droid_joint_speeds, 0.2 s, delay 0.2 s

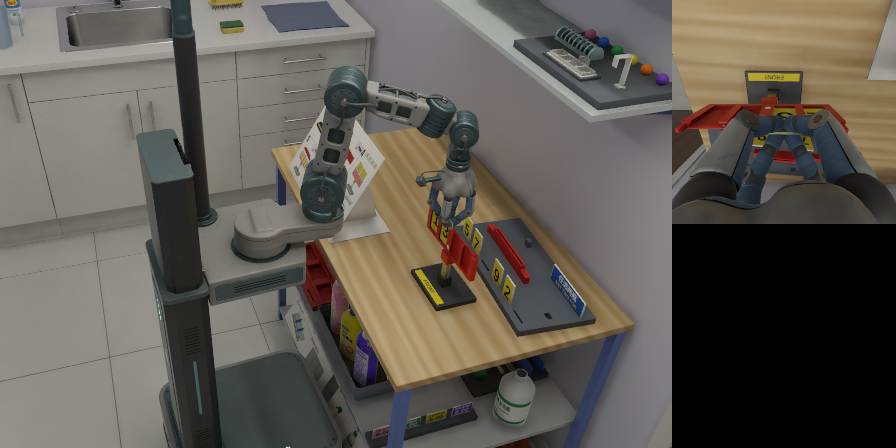R joints 7 21 2 110 1 69 -72, 509 -175 1033, 0 -1 -100, 73 69 -1, 7, tips 0 -12 157, 12 0 157, 0 14 156, -13 0 157. Torso joints 592. Base. Camera -338 -1370 2093, 32 73 -61, 93 -38 4

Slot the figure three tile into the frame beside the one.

[0.00, 0.00, 0.00, 0.01, 0.00, 0.00, 0.00, 0.90, 0.000, 0.000, 0.000, 0.005, 0.000, 0.001, 0.000, 0.000, 0.000, 0.000, 0.000, 0.000, 0.000, 0.000, 0.000, 0.00]
